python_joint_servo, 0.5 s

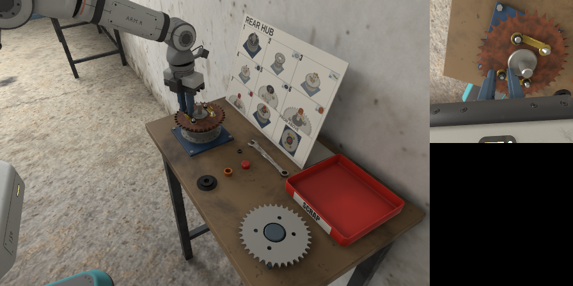R joints -14 42 79 0 60 -20, 673 152 98, -1 0 -100, 55 -83 -1, 18. Torso joints 483. Base. Camera 498 -594 605, 25 72 -65, 93 -36 -4
arm.servo_j([-0.242, 0.729, 1.373, 0.005, 1.047, -0.348])
arm.gripper.move(0.018)
torso.move(0.483)
base.move(0.000, 0.000, 0.000)

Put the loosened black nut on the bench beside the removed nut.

arm.servo_j([-0.243, 0.728, 1.374, 0.003, 1.044, -0.664])
arm.gripper.move(0.009)
